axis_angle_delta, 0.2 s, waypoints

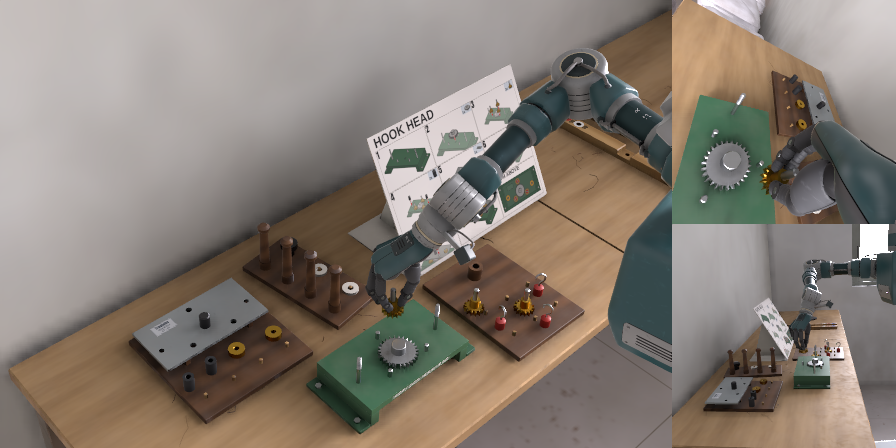R 481 95 120, -1 0 -100, 62 78 0, 9, tips 15 33 124, 23 56 125, 6 59 126, -10 42 56, -22 42 51. Base. Camera -158 1095 1300, 46 -60 -65, -78 -62 2

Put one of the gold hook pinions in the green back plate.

position: 0.6 3.0 -1.3; rotation: 0.12 -0.13 0.98 2.5; gripper: 0.0; thumb: 0.1 1.4 -0.4; index: -0.1 -0.7 -0.3; middle: 0.0 -0.8 -0.3; ring: 0.0 0.0 0.0; little: 0.1 -0.1 0.0
base: 0.0 0.0 0.0
